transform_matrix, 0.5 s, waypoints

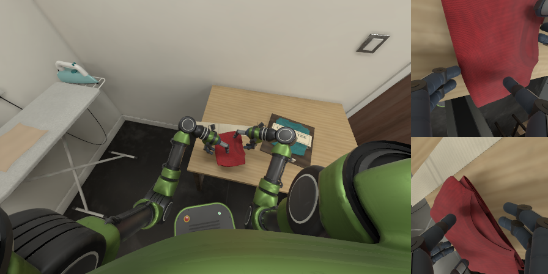R 448 -262 96, 26 32 -91, -56 -72 -41, 66, tips 0 -44 145, 12 43 146, -12 36 147. L 410 -129 95, -16 -38 -91, -35 -84 41, 66, tips 0 44 146, 12 -36 146, -12 -42 146. Base. Camera 100 -11 767, 52 -8 -85, -15 -99 0
right matrix: 0.787 -0.559 0.262 0.448 -0.617 -0.718 0.322 -0.262 0.008 -0.415 -0.910 0.096; gripper: 0.066; thumb: 0.000 -0.044 0.145; index: 0.012 0.043 0.146; middle: -0.012 0.036 0.147
left matrix: 0.922 -0.352 -0.162 0.410 -0.388 -0.839 -0.381 -0.129 -0.002 0.414 -0.910 0.095; gripper: 0.066; thumb: 0.000 0.044 0.146; index: 0.012 -0.036 0.146; middle: -0.012 -0.042 0.146
base: 0.000 0.000 0.000

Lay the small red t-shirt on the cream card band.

right matrix: 0.882 -0.426 0.201 0.497 -0.471 -0.800 0.371 -0.229 0.003 -0.422 -0.907 0.113; gripper: 0.065; middle: -0.012 0.034 0.146
left matrix: 0.974 -0.205 -0.100 0.416 -0.228 -0.882 -0.411 -0.113 -0.004 0.423 -0.906 0.113; gripper: 0.063; thumb: 0.000 0.045 0.146; index: 0.012 -0.028 0.145; middle: -0.012 -0.043 0.146
base: 0.000 -0.001 0.000
